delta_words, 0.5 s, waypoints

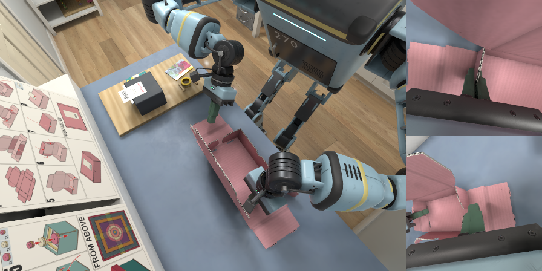R -9 592 373, -26 82 -51, -50 34 80, 0. L 106 670 124, -22 97 -12, -47 0 88, 2. Camera 687, -5 88 47, 100 6 0

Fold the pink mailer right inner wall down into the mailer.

R left 37 down 39 away 81 tipnear 5 tipright 9 open 1 L down 16 away 2 tipaway 1 tipright 1 close 2
